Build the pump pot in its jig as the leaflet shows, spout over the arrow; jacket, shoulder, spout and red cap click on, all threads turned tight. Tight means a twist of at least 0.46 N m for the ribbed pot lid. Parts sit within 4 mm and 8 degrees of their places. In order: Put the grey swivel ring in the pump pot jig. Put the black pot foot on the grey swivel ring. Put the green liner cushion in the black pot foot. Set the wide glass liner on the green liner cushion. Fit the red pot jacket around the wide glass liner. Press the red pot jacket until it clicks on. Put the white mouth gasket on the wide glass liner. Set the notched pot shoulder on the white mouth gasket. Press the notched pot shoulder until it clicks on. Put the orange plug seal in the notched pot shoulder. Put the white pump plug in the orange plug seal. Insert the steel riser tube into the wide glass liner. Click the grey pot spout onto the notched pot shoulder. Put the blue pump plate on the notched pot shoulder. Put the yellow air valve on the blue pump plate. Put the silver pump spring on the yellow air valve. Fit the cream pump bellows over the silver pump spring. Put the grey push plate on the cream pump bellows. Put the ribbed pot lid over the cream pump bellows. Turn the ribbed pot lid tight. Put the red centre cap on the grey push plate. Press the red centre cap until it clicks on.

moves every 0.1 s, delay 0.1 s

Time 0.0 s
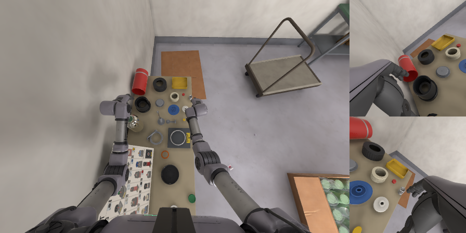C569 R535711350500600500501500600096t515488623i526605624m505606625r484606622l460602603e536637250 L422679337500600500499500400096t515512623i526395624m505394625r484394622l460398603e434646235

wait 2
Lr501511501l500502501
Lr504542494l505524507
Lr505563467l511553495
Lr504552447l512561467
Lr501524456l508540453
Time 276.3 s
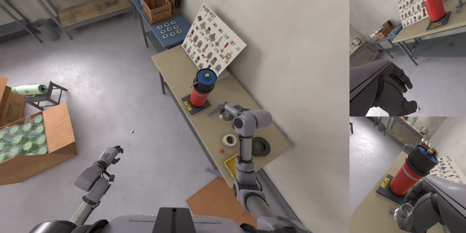C570 R573662312500600499467501594029t515525624i522568626m505570625r488543556l472540551e576649215 L414688256500600500481500402026t515474624i522433625m505432625r489460566l473462560e390615157

R490467540501497500500
R487469540501497500500
R483471541500497500500
R480472542500498500500
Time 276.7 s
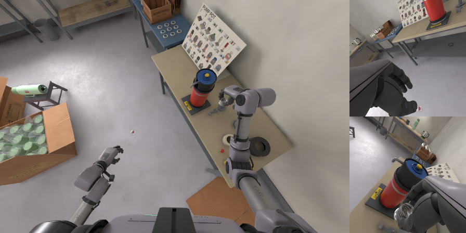C570 R569648329499600499463500593029t515525624i522568626m505570625r488543556l472540551e569644238 L414688256500600500481500402026t515474624i522433625m505432625r489460566l473462560e390615157

R477473542500498500500
R476474542500497500500
R476473542501497500500
R476473543501497499500
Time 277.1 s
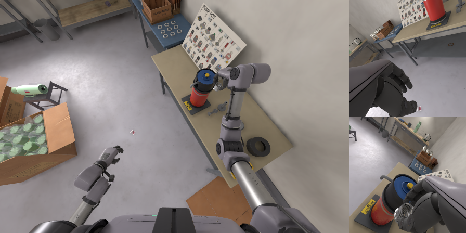C570 R559637347499600499459501591029t515525624i522568626m505570625r488543556l472540551e558632259 L414688256500600500481500402026t515474624i522433625m505432625r489460566l473462560e390615157

R476475542501497499500
R479481537501497500500
R482489532
R490504519
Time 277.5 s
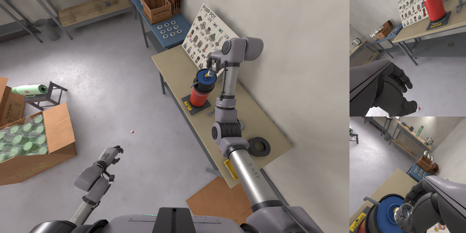C570 R550627365500600499455501589029t515525624i522568626m505570625r488543556l472540551e550617274 L414688256500600500481500402026t515474624i522433625m505432625r489460566l473462560e390615157

R496516506
R500516499500500500500
hold
R501500501
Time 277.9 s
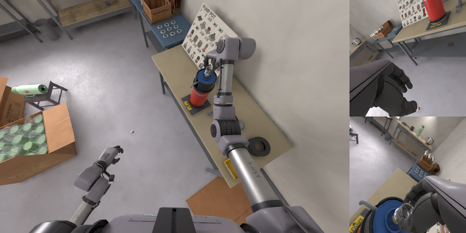C570 R548631368500600499454501589029t515525624i522568626m505570625r488543556l472540551e548614275 L414688256500600500481500402026t515474624i522433625m505432625r489460566l473462560e390615157

hold
hold
hold
R501503500
R501505499
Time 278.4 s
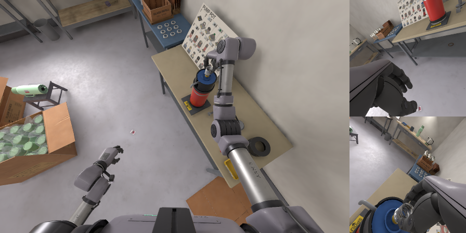C570 R548631368500600499455501589029t515525624i522568626m505570625r488543556l472540551e548614275 L414688256500600500481500402026t515474624i522433625m505432625r489460566l473462560e390615157

R501506499500500501500
R501505499
R501506499
R500506499
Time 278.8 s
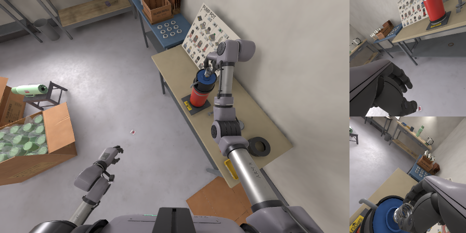C570 R549634368499600499455500589029t515525624i522568626m505570625r488543556l472540551e549615275 L414688256500600500481500402026t515474624i522433625m505432625r489460566l473462560e390615157

R500506500
R500506500
R500506500
R500506500
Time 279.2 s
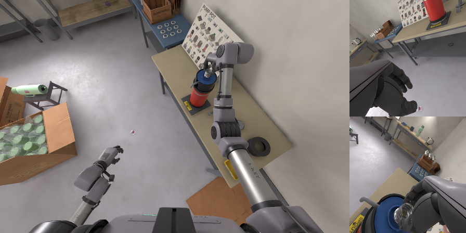C570 R549636367499600499455500589029t515525624i522568626m505570625r488543556l472540551e549616274 L414688256500600500481500402026t515474624i522433625m505432625r489460566l473462560e390615157

R500505500
R500505500
R500506500
R500506500
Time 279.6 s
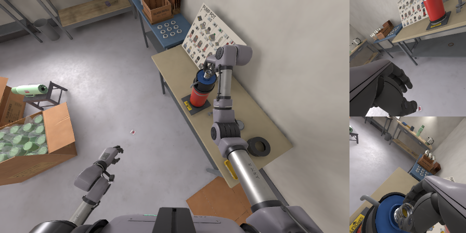C570 R549638367499600499455500589029t515525624i522568626m505570625r488543556l472540551e549617273 L414688256500600500481500402026t515474624i522433625m505432625r489460566l473462560e390615157

hold
R500500500
Rt501512497i500493498m500496499
hold
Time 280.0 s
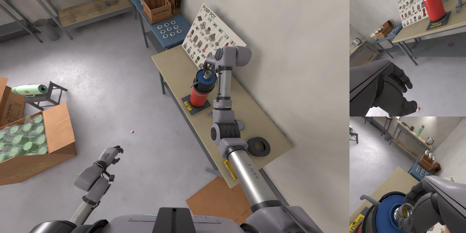C570 R549639367499600500455500589029t515525624i522568626m505569625r488543556l472540551e549618273 L414688256500600500481500402026t515474624i522433625m505432625r489460566l473462560e390615157

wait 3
Rt500507499i500496499m500497500
Rt500501500i500499500m500499500
Rt500499500i500501500m500501500
hold
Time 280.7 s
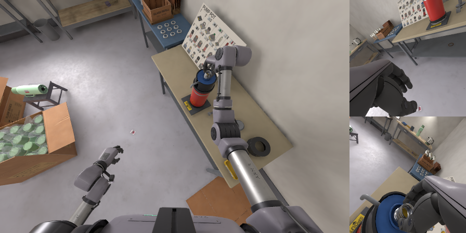C570 R549639368499600499455500589030t515524625i522568625m505570625r488543556l472540551e549617273 L414688256500600500481500402026t515474624i522433625m505432625r489460566l473462560e390615157

Rt500499500i500501500m500501500
Ri500501500m500501500
Rt500496500i500504500m500505500
Rt500495500i501505500r500498504l500498503
Rt500496500r500499505l500499504
Rm500501500r500499505l500499504
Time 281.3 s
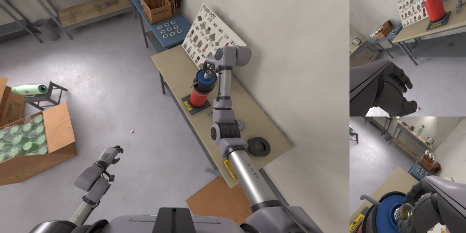C570 R549639367499600499455500589039t515520625i523573626m505575625r488542556l472540551e549617273 L414688256500600500481500402026t515474624i522433625m505432625r489460566l473462560e390615157

R500496500t501500500m500499500r500499506l500499505
R500487499m500499500r500499505l500499504
R500479500r500499504l500499504
R500477501
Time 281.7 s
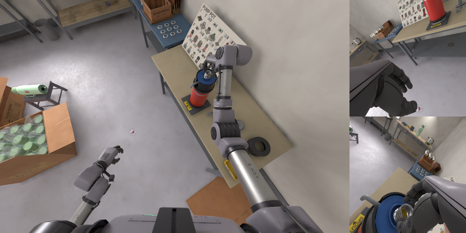C570 R549637367499600499455500589041t515518625i523575626m505575625r489540564l473538557e549617273 L414688256500600500481500402026t515474624i522433625m505432625r489460566l473462560e390615157

R500480500
R500489500
hold
hold
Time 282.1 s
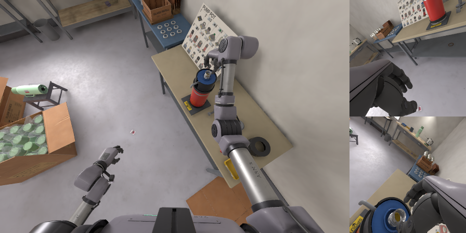C570 R549629367499600499455500589041t515518625i523575626m505575625r489540566l473538559e549614275 L414688256500600500481500402026t515474624i522433625m505432625r489460566l473462560e390615157

R506500490500501500500t500498500i500503500m500503500
R514500479500503500500t500494500i501506500m500506500
R521501468500504500500t500491500i501509500m500509500
R526502461499505500500t500489500i501511500m500511500
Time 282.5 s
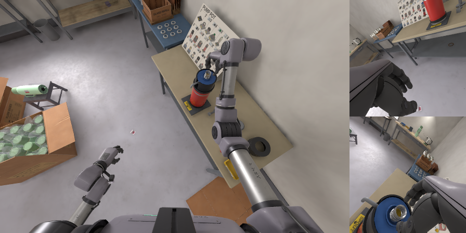C570 R551629363499600500456500590046t515517625i523577626m505577625r489540566l473538559e550618273 L414688256500600500481500402026t515474624i522433625m505432625r489460566l473462560e390615157

R528508458499506500500t500488500i501511500m500511500
R527514459499506500500t500488500i501511500m500511500
R525523462499506500500t500488500i501511500m500511500
R524530465499506500500t500489500i501511500m500511500
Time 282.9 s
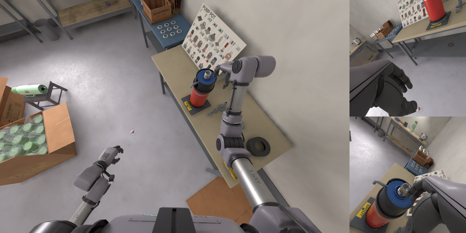C570 R562632346499600500464500593073t515503625i524591626m505591625r489540566l473538559e558630261 L414688256500600500481500402026t515474624i522433625m505432625r489460566l473462560e390615157

R522534466500506500500t500490499i501510499m500510500
R522536467500506500500t500494499
R521538467499506500500
R521537468499506500500
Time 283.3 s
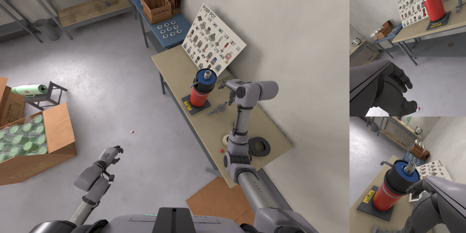C570 R572646331499600500473500596096t515490624i526604625m505603625r489540566l473538559e569642242 L414688256500600500481500402026t515474624i522433625m505432625r489460566l473462560e390615157

R521537468500506500500
R522538467500507500500
R522537468500507500500
R521537468500506500500
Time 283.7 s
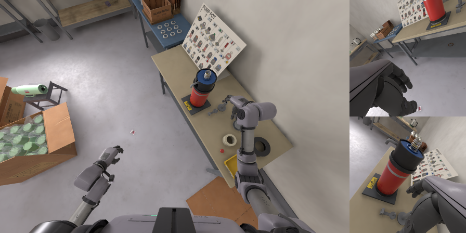C570 R581662317499600499482500598096t515489624i526604625m505604625r489540566l473538559e580647220 L414688256500600500481500402026t515474624i522433625m505432625r489460566l473462560e390615157

R521537468500506500500
R521537468500506500500
R522537468500506500500
R521537468500506499500
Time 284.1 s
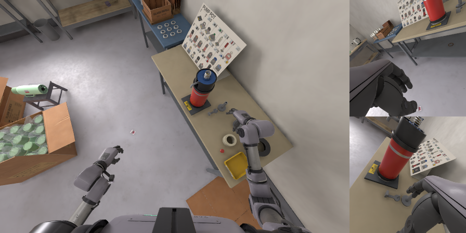C570 R590678303499600499491501600096t515489624i526604625m505604625r489540566l473538559e590644199 L414688256500600500481500402026t515474624i522433625m505432625r489460566l473462560e390615157

R522538467500506499500
R521537468500506500500
R520538470500506500500
R516538474500505500500
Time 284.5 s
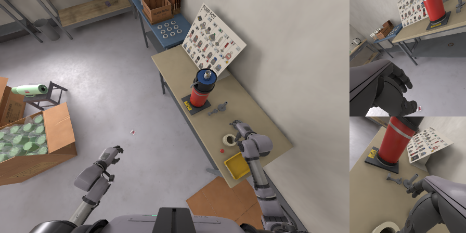C570 R599694289499600499500501600096t515489624i526604625m505604625r489540566l473538559e595639184 L414688256500600500481500402026t515474624i522433625m505432625r489460566l473462560e390615157

R509535484500503500500
R503526495
R500514500
hold
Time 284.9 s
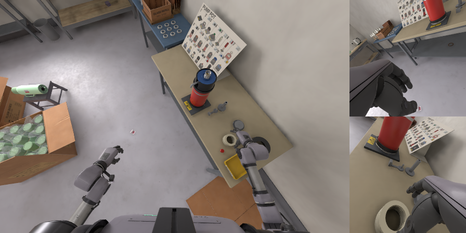C570 R603708282499600499505501600096t515489624i526604625m505604625r489540566l473538559e593639180 L414688256500600500481500402026t515474624i522433625m505432625r489460566l473462560e390615157

R500500500
hold
R500500501
hold
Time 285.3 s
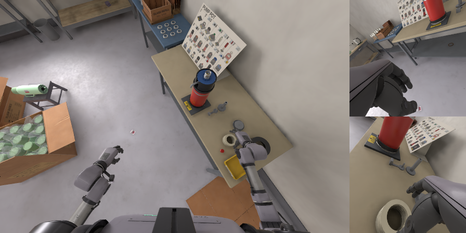C570 R603710282499600499505501600096t515489623i526604625m505604625r489540566l473538559e592640180 L414688256500600500481500402026t515474624i522433625m505432625r489460566l473462560e390615157

R500501500
R501508501
R501516501501500499500
R500519501
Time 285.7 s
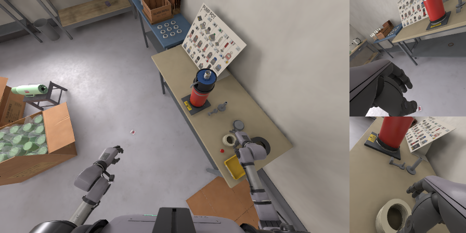C570 R604712282500600500505500600096t515489623i526604625m505604625r489540566l473538559e591640181 L414688256500600500481500402026t515474624i522433625m505432625r489460566l473462560e390615157

R499519500
R500518500
R500515500
R500509500
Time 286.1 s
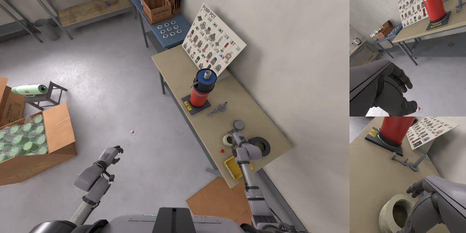C570 R603720282500600500505500600096t515489624i526604625m505604625r489540566l473538559e587643183 L414688256500600500481500402026t515474624i522433625m505432625r489460566l473462560e390615157

hold
hold
Rt500501500i500497501m500498500
Rt500504501i499493501m500495500
Rt500505501
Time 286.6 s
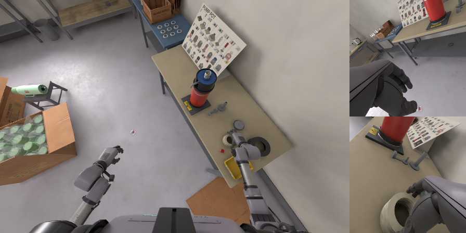C570 R603721282500600500505500600096t515490624i526604625m505604625r489540566l473538559e585644184 L414688256500600500481500402026t515474624i522433625m505432625r489460566l473462560e390615157

Rt500507501m500495500
Ri500497499m500495500
Rt500504500i500497500m500495500
Rt500503500i500496500m500495500
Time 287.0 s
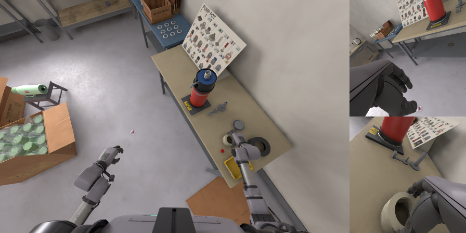C570 R603721282500600500505500600085t515497625i525597626m505597625r489540566l473538559e585644184 L414688256500600500481500402026t515474624i522433625m505432625r489460566l473462560e390615157

Rt500498500i500501500m500499500
Rt500505501i500497500m500498500
Rt500513502i500494501m500495500r500500497l500500497
Rt500519501i499491501m500493500
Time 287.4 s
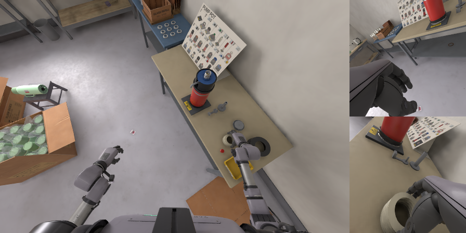C570 R603721282500600500505500600084t515496625i525595625m505595625r489540566l473538559e585644184 L414688256500600500481500402026t515474624i522433625m505432625r489460566l473462560e390615157

Rt501517501r500500497
Rt501515501m500492500r500500497l500500498
Rl500500498
Rr500500497l500500498
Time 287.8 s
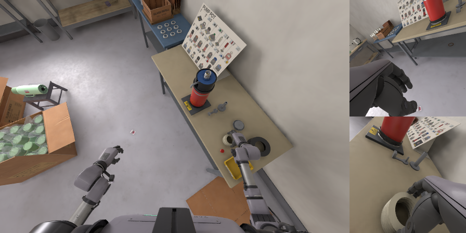C570 R603721282500600500505500600080t515499625i525595626m505595625r489540562l473538556e585644184 L414688256500600500481500402026t515474624i522433625m505432625r489460566l473462560e390615157

Rr500501497l500500498
hold
R500499500r500501497l500501498
R500491500
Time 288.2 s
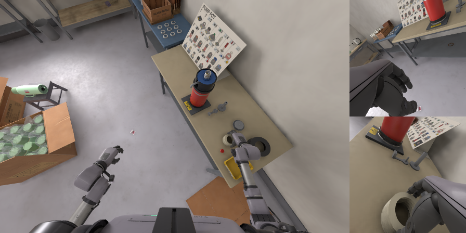C570 R603721282500600500505500600080t515499625i525594626m505595625r488541558l473538554e585644184 L414688256500600500481500402026t515474624i522433625m505432625r489460566l473462560e390615157

R500480500
R498468504t502514501r500501499l500501498
R495460509500498500500
R488458519500496500500
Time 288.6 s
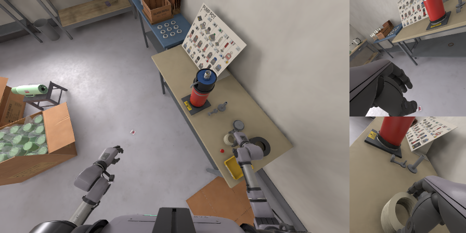C570 R603713283501600500505500600080t515499625i525594626m505595625r488541556l473539552e589642182 L414688256500600500481500402026t515474624i522433625m505432625r489460566l473462560e390615157

R483458526500495500500
R480456531500495501500
R480456531500494501500
R481458529500494500500
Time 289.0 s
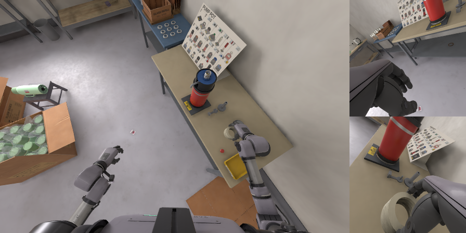C570 R597695293500600501499499600081t516499625i525594626m505594625r488542556l472539551e591642187 L413688256500600500481500402026t515474624i522433625m505432625r489460566l473462560e390615157

R481458529500494500500
R481458530499494500500
R481457531500494500500
R480456531500494500500
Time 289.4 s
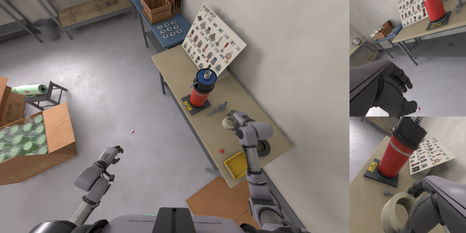C570 R589677305500600500490500599081t516499625i525594626m505594625r488542556l472539551e588645202 L414688256500600500481500402026t515474624i522433625m505432625r489460566l473462560e390615157

R481458529500495500500
R480456530500494500500
R480456531500494501500
R481457530500494501500t500515501r500501500l500501500
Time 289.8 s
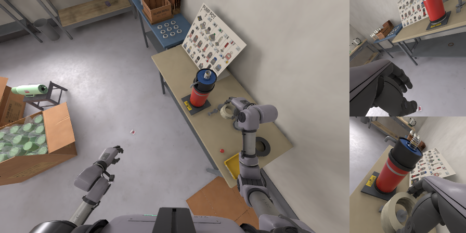C570 R581658318501600501481500598081t516499625i525594626m505594625r488542556l472539551e579646223 L414688256500600500481500402026t515474624i522433625m505432625r489460566l473462560e390615157

R481457530500494500500
R481457530500495500500
R480457530500495500500
R480458530500494500500
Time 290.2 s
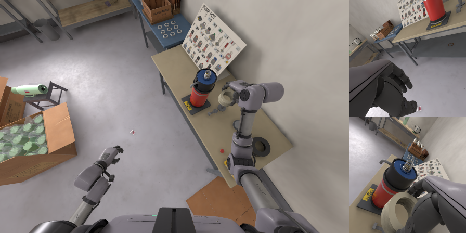C570 R573640331500600501473499596080t515499625i525594626m505595625r488543556l472540551e570640245 L413688256500600500481500402026t515474624i522433625m505432625r489460566l473462560e390615157

R480459531500494500500
R479465534500494500500
R477473536500495499500
R474483540500495500500
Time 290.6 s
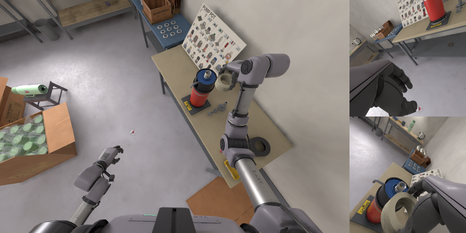C570 R564623345500600500465500593080t515499625i525594626m505595625r488543556l472540551e560627264 L414688256500600500481500402026t515474624i522433625m505432625r489460566l473462560e390615157

R472491542501494500500
R473500541501495500500
R476508536501496500500
R485517522501497500500
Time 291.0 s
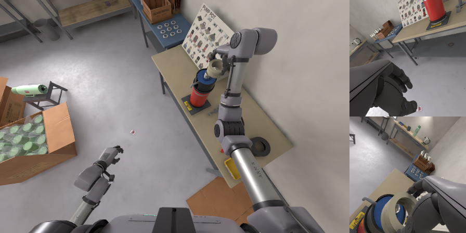C570 R553618362500600500457500590080t515499625i525594626m505595625r488543556l472540551e551613276 L414688256500600500481500402026t515474624i522433625m505432625r489460566l473462560e390615157

R495522508
R500517501
R501507500
hold
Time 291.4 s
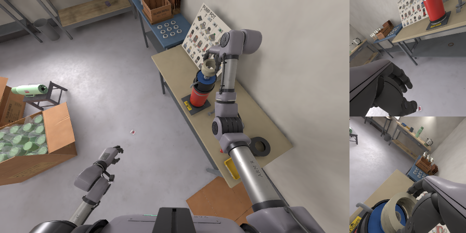C570 R549625368500600500454500589080t515499625i525594626m505595625r488543556l472540551e549611277 L414688256500600500481500402026t515474624i522433625m505432625r489460566l473462560e390615157

hold
hold
R499509498
R499518497
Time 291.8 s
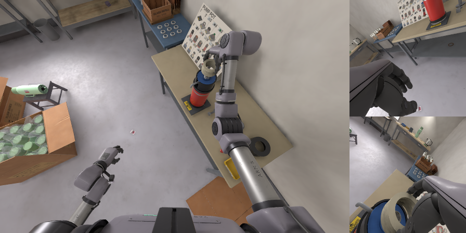C570 R549625368500600500455500589080t515499625i525594626m505595625r488543556l472540551e549612277 L414688256500600500481500402026t515474624i522433625m505432625r489460566l473462560e390615157

R499525497
R500524499
R500515500
R500505500
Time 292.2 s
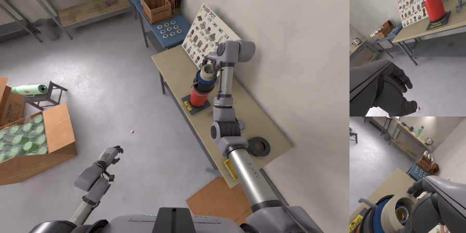C570 R549634367500600500455500589080t515499625i525594626m505595625r488543556l472540551e549616274 L414688256500600500481500402026t515474624i522433625m505432625r489460566l473462560e390615157

hold
hold
R500500500
R500502501
R500504501
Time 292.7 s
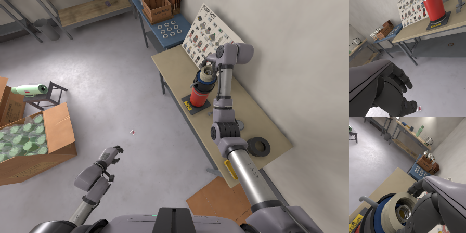C570 R549636367500600500455500589080t515499625i525594626m505595625r488543556l472540551e549617273 L414688256500600500481500402026t515474624i522433625m505432625r489460566l473462560e390615157

R500506500
R500506500
R500506500
R500505500
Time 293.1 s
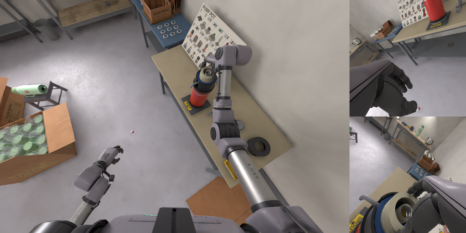C570 R549638368500600500455500589080t515499625i525594626m505595625r488543556l472540551e549617273 L414688256500600500481500402026t515474624i522433625m505432625r489460566l473462560e390615157

hold
R500500500
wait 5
Rt501509501i500495501m500495500
Rt500501500i500499500m500499500
Rt500499500i500501500m500501500
hold
Rt500500501i500501500m500501500
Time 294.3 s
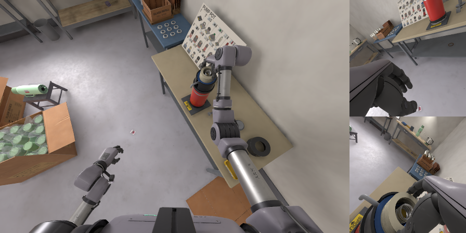C570 R549639368500600501455499589084t515497625i525595626m505596625r488543556l472540551e549617273 L414688256500600500481500402026t515474624i522433625m505432625r489460566l473462560e390615157

Rt500500501i500501500m500501500
Rt500497500i500504500m500505500
Rt500496499m500504500
Rt500497499
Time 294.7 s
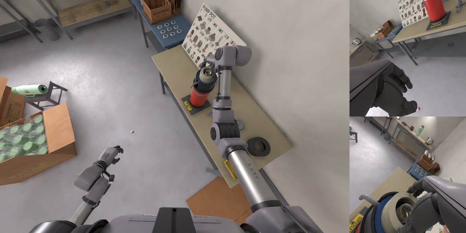C570 R549639368500600500455500589089t515495625i525599626m505599625r488543556l472540551e549617273 L414688256500600500481500402026t515474624i522433625m505432625r489460566l473462560e390615157

Ri500502500m500502500r500498504l500498504
R500496500r500499505l501497505
R500488500r500499505l501498506
R500480500r500499505l500499505
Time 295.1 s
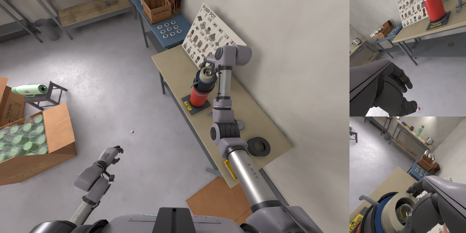C570 R549638368500600500455500589094t515493624i526602625m505601625r488542560l473538555e549617273 L414688256500600500481500402026t515474624i522433625m505432625r489460566l473462560e390615157

R500477500r500499505
R500480500t500499500r500499504l500500502
R500489500l500500501
hold
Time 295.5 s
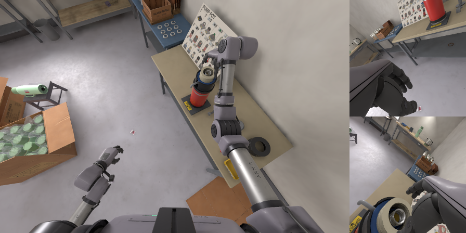C570 R549629368500600501455499589095t514492624i526602625m505601625r489541565l473538559e549614275 L414688256500600500481500402026t515474624i522433625m505432625r489460566l473462560e390615157

hold
R513500501500502500500t501501500i500499500m500499500
R527500501500504500500t501505500i500496500m500496500
R541500501500507500500i500495500m500495500
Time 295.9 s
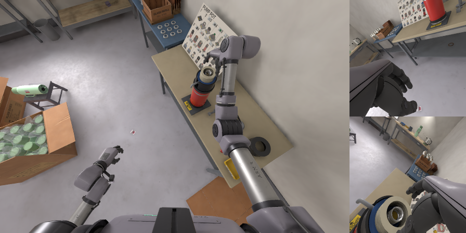C570 R553629368500600500456500590094t515492624i525601626m505601625r489540566l473538559e550614275 L413688256500600500481500402026t515474624i522433625m505432625r489460566l473462560e390615157

R549501501500508500500t500502500i500499500m500499500
R552506497500509500500t500508501i500497500m500496500r500500499l500500499
R549511493500509500500t500502500i500499500m500499500r500500501l500500501
R542520487500509500500t500508501i500496501m500496500r500500499l500500499
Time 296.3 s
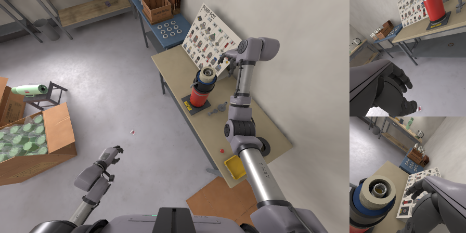C570 R573630367500600500468500595083t515499625i525596626m505597625r489540565l473538559e562614274 L414688256500600500481500402026t515474624i522433625m505432625r489460566l473462560e390615157

R536527482500509500500t500497500i500501500m500501500r500500501l500500501
R532534476500510500500m500501500
R528537473500509500500i500501499m500501500
R527541470500509500500
